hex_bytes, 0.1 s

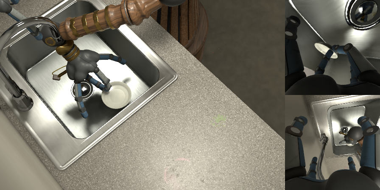R -426 917 632, 0 100 0, 98 0 -20, 195, tips 0 -110 179, 109 0 179, 0 109 179, -109 0 179. L -164 1267 610, 53 79 -32, -67 61 41, 0, tips 0 10 177, 125 0 171, 0 -9 173, -125 0 171. Camera 1342, -2 91 42, 100 2 0

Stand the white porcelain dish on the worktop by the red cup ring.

80080080080080080000080080080080080080080080080080080080080A7EF7DC80D812803FFF800800800800800800800800800800800800
